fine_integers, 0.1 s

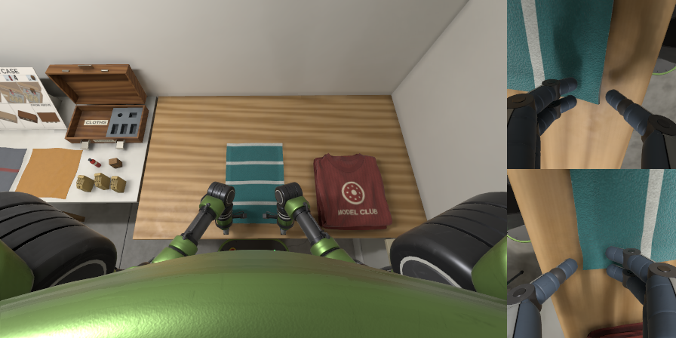R 255 -120 35, 10 0 -100, 100 0 10, 33, tips 0 -25 146, 12 25 147, -12 25 146. L 255 109 37, 10 0 -100, -100 0 -10, 33, tips 0 25 146, 12 -25 147, -12 -24 146. Base. Head 0 68. Camera 90 0 1025, 37 0 -93, 0 -100 0
25455,-11954,3510,21756,21704,1068,3265,0,-2522,14570,1151,2451,14676,-1151,2454,14646,25543,10904,3739,-21716,21755,-1091,3260,0,2529,14561,1152,-2457,14672,-1151,-2425,14649,0,0,0,-10,11851

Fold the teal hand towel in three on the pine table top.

25622,-11955,2368,21853,21801,870,3281,0,-2530,14566,1152,2418,14667,-1152,2465,14640,25711,10903,2597,-21813,21852,-894,3231,0,2537,14557,1151,-2468,14666,-1151,-2436,14643,-5,10,2,-28,11857
